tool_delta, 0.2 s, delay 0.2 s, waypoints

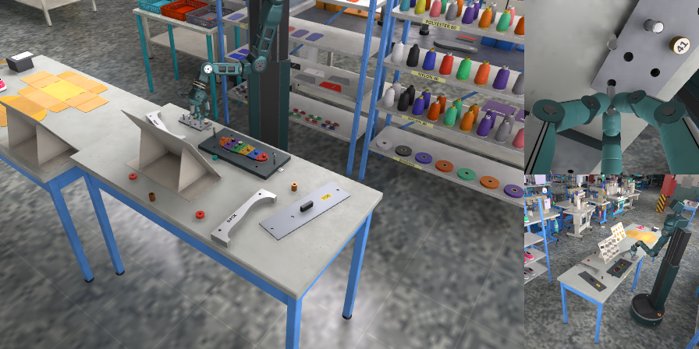R -318 1135 1895, 0 100 0, 61 0 80, 4, tips 0 -11 151, 9 5 152, -9 5 152. Base. Camera 1204, -1 62 78, 100 1 0

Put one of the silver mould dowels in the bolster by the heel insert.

R457504455500500489502t500516491i479488485m521488485 B501500500
